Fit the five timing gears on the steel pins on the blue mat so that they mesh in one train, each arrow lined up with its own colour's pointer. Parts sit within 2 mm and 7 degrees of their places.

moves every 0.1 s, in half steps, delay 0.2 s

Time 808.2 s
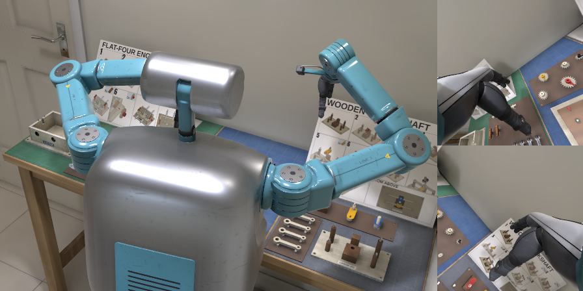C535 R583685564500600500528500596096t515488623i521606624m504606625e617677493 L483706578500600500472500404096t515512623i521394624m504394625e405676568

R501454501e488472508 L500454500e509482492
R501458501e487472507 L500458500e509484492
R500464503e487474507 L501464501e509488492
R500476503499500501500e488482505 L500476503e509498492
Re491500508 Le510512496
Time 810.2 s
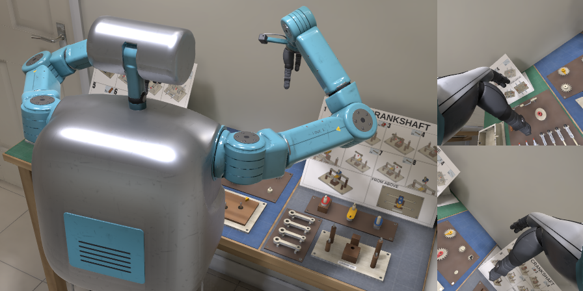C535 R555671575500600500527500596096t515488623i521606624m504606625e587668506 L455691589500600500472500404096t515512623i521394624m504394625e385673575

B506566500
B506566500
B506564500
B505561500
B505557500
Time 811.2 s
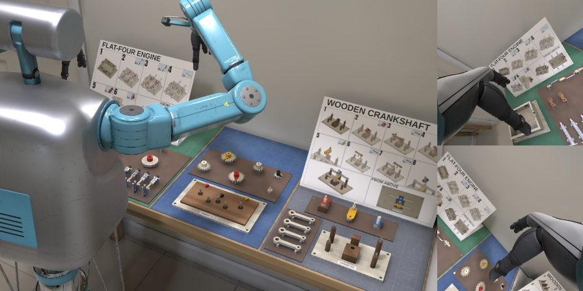C535 R494670599500600500527500596096t515488623i521606624m504606625e524668531 L393691613500600500472500404096t515512623i521394624m504394625e322673599

B501509501
hold
hold
hold
hold
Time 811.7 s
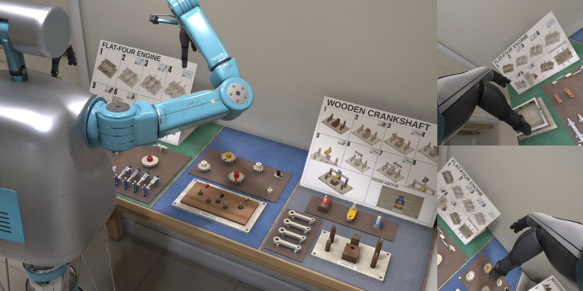C535 R487670602500600500527500596096t515488623i521606624m504606625e516668534 L387691615500600500472500404096t515512623i521394624m504394625e313673602

R499502501
R506510497500506500500t500506501i500494501m500494500
R512522492500514500500t500511501i500489501m500488500e509502483
R520544487500524500500t500511501i500488501m500488500e520498463
R530566483500536500500t500512500i500488500m500488500e525500450
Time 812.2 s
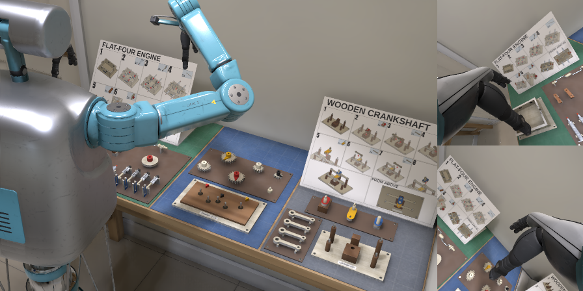C535 R488672601500600500530500595096t515491624i521602625m504603625e516669534 L387691615500600500472500404096t515512623i521394624m504394625e314673602

R539584477500546500500t500512500i500489500m500488500e522514450
R542594475500552500500t500512500i500489500m500488500
R543600473500554500500t500513500i500489500m500488500
R543600473500554500500t500511500i500489500m500489500
R545598472500554500500t500509499i500494499m500497499
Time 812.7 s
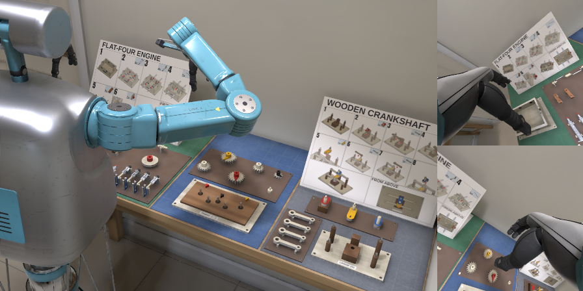C535 R497692596500600500564500577059t515509624i521583626m504584625e521672523 L387691615500600500472500404096t515512623i521394624m504394625e314673602

R545598472500554500500t500499500i500499500m500499500
R543600473500554500500t500502500i500499500m500498500
R545600475499554499500t501511499i500491499m500495500
R546598473499554499500t500501500i500498500m500498500e495530494
R543598473500554500500t500508499i500494499m500497499e493528495
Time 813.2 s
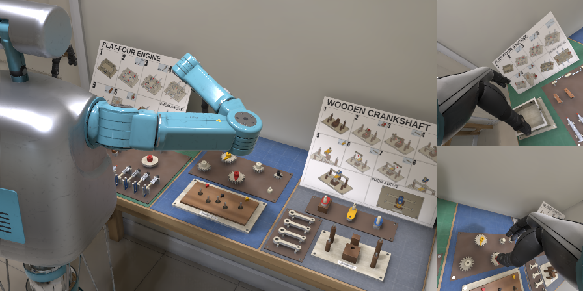C535 R509719588500600500593500536043t515518624i521576625m504576625e522681516 L387691615500600500472500404096t515512623i521394624m504394625e314673602

R543598473500554500500t499495500i500504500m500501500
R543598473500554500500i500503500m500500501
R541590476500548500500t500495501m500501501
R533576480500542497500
R525552485500530497500
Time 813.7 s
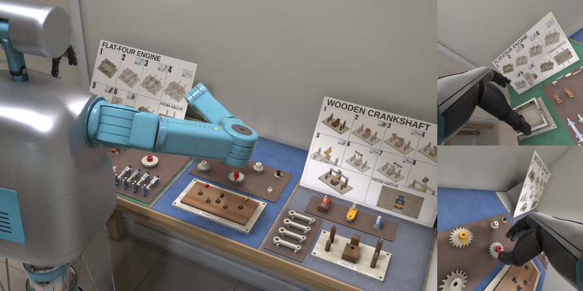C535 R521745581499600500599501487039t515520624i521574625m504575625e520690515 L387691615500600500472500404096t515512623i521394624m504394625e313673602

R513532491500518500500
R507514496
R501504499
R500500500
hold
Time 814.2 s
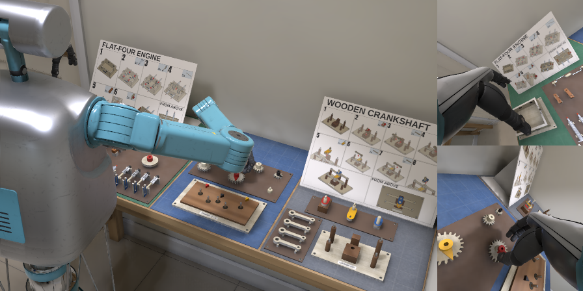C535 R526756578500600500595500468040t515519625i521574625m504575626e517696516 L387691615500600500472500404096t515512623i521394624m504394625e313673602

R500502500t500504500i500498501m500496500
R499510499t500507500i500496501m500494500
R499518499
R499524499t500506500i500493500m500494500
R499524499t500505500i500493500m500494500
R500518500t500505500i500493500m500494500
R500510500t500505500i500493500m500494500
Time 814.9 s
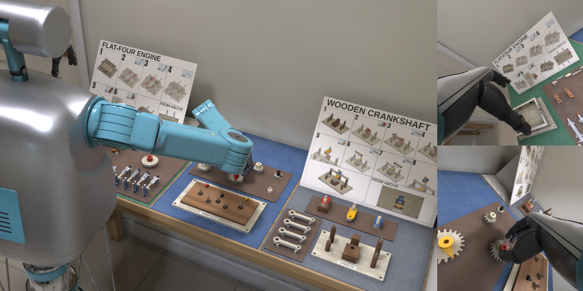C535 R526759578500600500595500468028t515526625i521570626m504568626e517697516 L387691615500600500472500404096t515512623i521394624m504394625e313673602

Rt500505500i500493500m500494500
R500502500t500505500i500493500m500494500
Rt500505499i500493499m500494499
Rt500502499i500497499m500499499
Rt500506498i500496498m500498499
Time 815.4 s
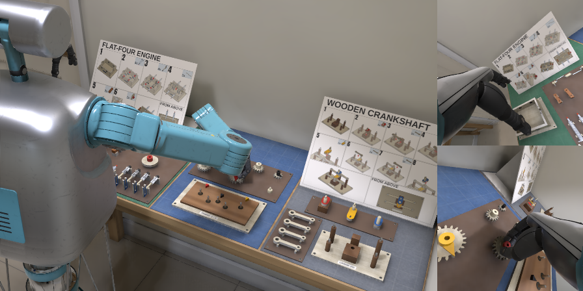C535 R526762578500600500595500468012t515532625i521559626m504559626e516698516 L387691615500600500472500404096t515512623i521394624m504394625e313673602

Rt500510497i499494498m500498499
Rm500497499
hold
Rt501508498
hold
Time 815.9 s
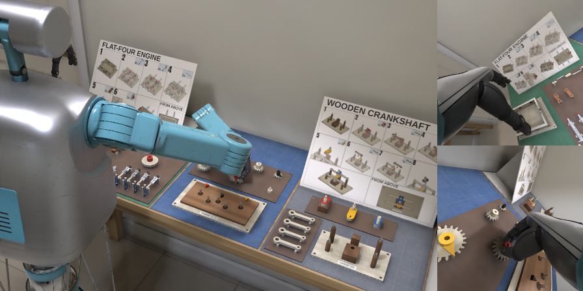C535 R526762578500600500595500468010t515533624i521558626m504559626e516698516 L387691615500600500472500404096t515512623i521394624m504394625e313673602

hold
R500494500
R500484500
R500472500e508484500
R500462500e510480499
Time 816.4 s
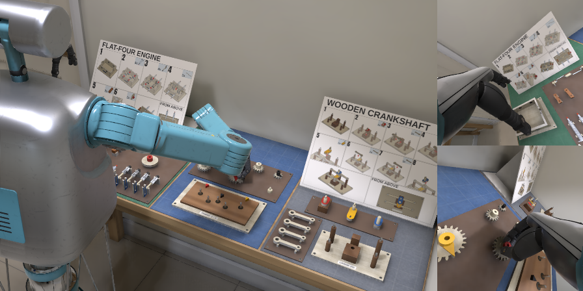C535 R526761578500600500595500468010t515533624i521557626m504558626e516698516 L387691615500600500472500404096t515512623i521394624m504394625e313673602

R496462498500492500500e512480492
R493468495500480500500
R488482490500464500500
R482492487500450500500
R477498481500440500500
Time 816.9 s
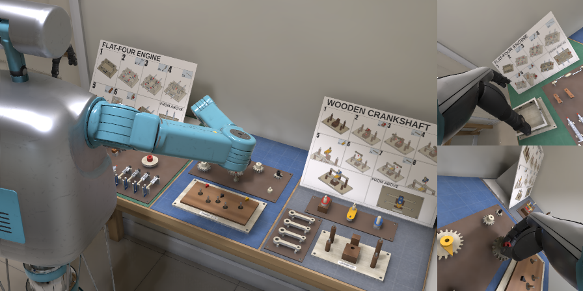C535 R525753578500600500597500475010t515533624i521557626m504558626e519693514 L387691615500600500472500404096t515512623i521394624m504394625e314673602

R475498479500432500500
R474500481500430500500
R474500481500430500500
R474500481499430501500
R474500481499428501500
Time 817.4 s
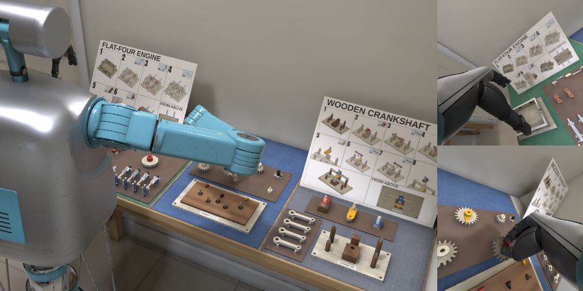C535 R519752573501600500595499530010t515533624i521557626m504558626e523686500 L387691615500600500472500404096t515512623i521394624m504394625e314673602

R472500479501428501500
R474500481501430501500
R474500481500430500500
R475500479499430501500t502508498
R475500479500430503500
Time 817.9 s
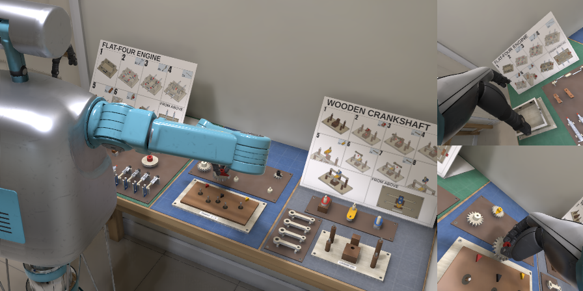C535 R511752568501600500557499582010t515533624i521557626m504558626e525675486 L387691615500600500472500404096t515512623i521394624m504394625e314673602

R477502481500430503500
R478502482500436500500
R479500486500440500500
R479500486500442500500
R481498485500444500500
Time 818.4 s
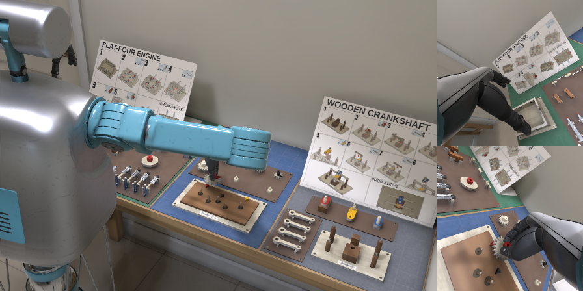C535 R505752562501600500496500600010t515533624i521557626m504558626e524667479 L387691615500600500472500404096t515512623i521394624m504394625e314673602

R481500485500446500500
R479502484499442501500
R478502485499440501500
R479506489501450501500
R486510491501466501500
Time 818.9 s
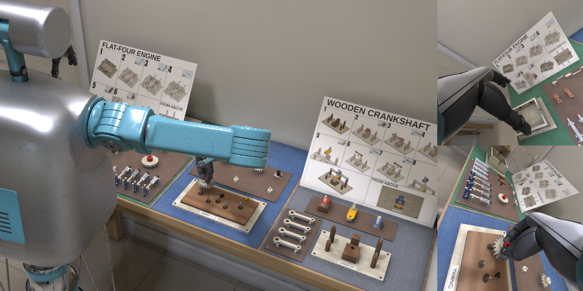C535 R499752558501600500447501585010t515533624i521557626m504558626e524666479 L387691615500600500472500404096t515512623i521394624m504394625e314673602

R492510494500480500500
R497508497
hold
hold
hold
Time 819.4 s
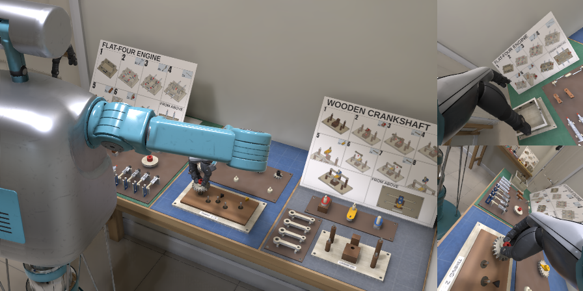C535 R496754557500600500426500567010t515533624i521557626m504558626e524670482 L387691615500600500472500404096t515512623i521394624m504394625e314673602

R500502500500498500500
R497504500500494500500
R497506500500492500500
R497506500
R500506500
R500508500
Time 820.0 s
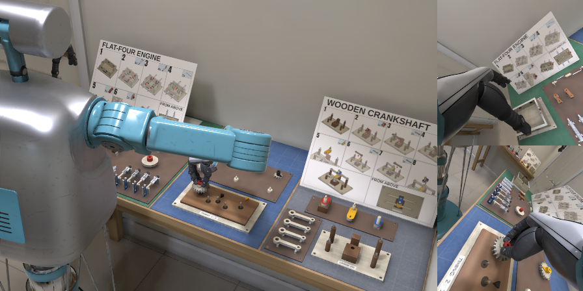C535 R496755556500600500423500564010t515533624i521557626m504558626e524671482 L387691615500600500472500404096t515512623i521394624m504394625e314673602

R500510500
R500512500
R500512500
R500510500
R500510500t500506499i500496499m500498499
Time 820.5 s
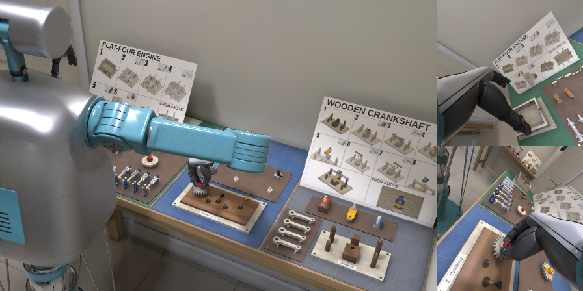C535 R496757556500600500423500564010t516533624i521557626m504558626e524672483 L387691615500600500472500404096t515512623i521394624m504394625e314673602

R500510500
R500510500
R500510500i500496498
R500508500
hold
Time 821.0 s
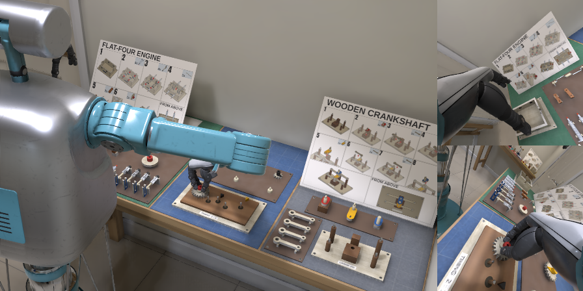C535 R496760556500600500423500564010t515533625i521557626m504558626e524674484 L387691615500600500472500404096t515512623i521394624m504394625e314673602

hold
Rt501504499i500498500m500499500
R500504500t500501500i500499500m500499500
Rt500499500i500501500m500501500
Rt500498500i500502500m500502500
R500502500t500498500i500503500m500503500
Rt500497500i500503500m500503500
Rt500492500i500509500m500508500
